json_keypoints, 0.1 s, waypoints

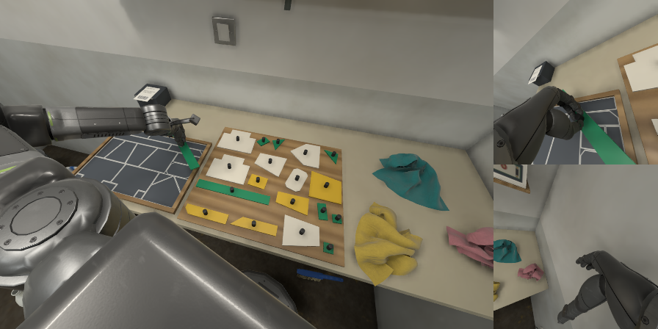R 348 -463 624, 0 0 -100, 87 -50 0, 96, tips 15 -12 123, 21 106 124, 4 106 125, -13 107 122, -28 104 102. L 352 539 73, 1 2 -100, -73 -69 -2, 4, tips 15 -37 124, 25 -58 126, 7 -54 125, -10 -43 56, -22 -42 50. Base. Head 33 52. Camera 54 42 602, 51 34 -79, 55 -84 0
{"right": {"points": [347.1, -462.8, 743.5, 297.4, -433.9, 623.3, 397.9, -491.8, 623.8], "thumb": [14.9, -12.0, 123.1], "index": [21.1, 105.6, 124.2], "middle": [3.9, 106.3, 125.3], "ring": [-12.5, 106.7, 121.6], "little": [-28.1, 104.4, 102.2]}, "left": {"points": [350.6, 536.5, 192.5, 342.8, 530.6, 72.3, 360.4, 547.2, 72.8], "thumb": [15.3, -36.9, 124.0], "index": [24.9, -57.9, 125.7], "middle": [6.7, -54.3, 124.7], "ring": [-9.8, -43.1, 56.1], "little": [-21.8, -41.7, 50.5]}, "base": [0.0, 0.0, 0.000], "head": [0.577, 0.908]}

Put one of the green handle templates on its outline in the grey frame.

{"right": {"points": [347.0, -463.1, 743.4, 297.3, -434.4, 623.1, 398.0, -491.9, 623.7]}, "left": {"points": [369.6, 595.3, 192.8, 367.6, 589.9, 72.6, 372.7, 609.2, 73.3], "thumb": [18.3, -49.9, 120.0], "index": [21.9, -47.9, 122.7], "middle": [6.3, -49.6, 122.6], "ring": [-10.0, -42.6, 55.8], "little": [-21.1, -41.0, 51.2]}, "base": [0.3, 0.2, -0.001], "head": [0.565, 0.894]}
